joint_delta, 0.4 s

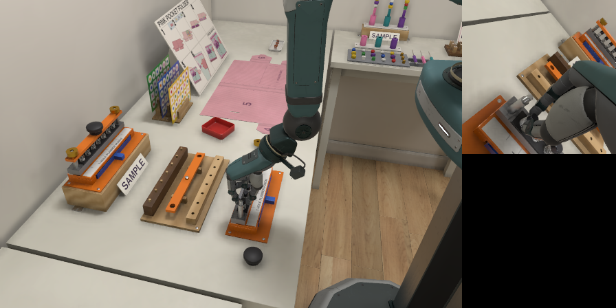R joints -1 57 127 -41 0, 489 22 873, 0 0 -100, 100 2 0, 2, tips 15 35 124, 16 58 126, 6 45 62. Torso joints 801. Base. Camera 469 657 1486, 6 -79 -60, -100 -8 0

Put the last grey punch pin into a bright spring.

R500500500500500517t500484500i499516499m500499505 B500500500
